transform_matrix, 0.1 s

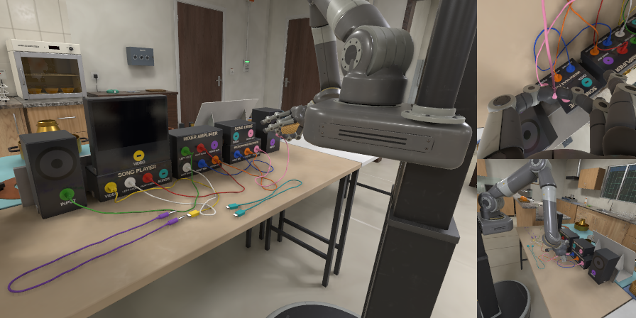R 421 -391 155, 68 13 -72, 46 69 56, 3, tips 0 -18 159, 30 95 176, 0 9 161, -30 94 177. Base. Camera -7 718 437, 47 -82 -32, -86 -51 4
matrix: -0.572 0.457 0.681 0.421 0.709 0.693 0.131 -0.391 -0.412 0.558 -0.721 0.155; gripper: 0.003; thumb: 0.000 -0.018 0.159; index: 0.030 0.095 0.176; middle: 0.000 0.009 0.161; ring: -0.030 0.094 0.177
base: 0.000 0.000 0.000

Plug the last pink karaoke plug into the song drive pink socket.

matrix: -0.643 0.338 0.687 0.450 0.655 0.708 0.265 -0.392 -0.396 0.620 -0.677 0.149; gripper: 0.000; thumb: 0.000 0.003 0.144; index: 0.030 0.094 0.177; middle: 0.000 -0.021 0.138
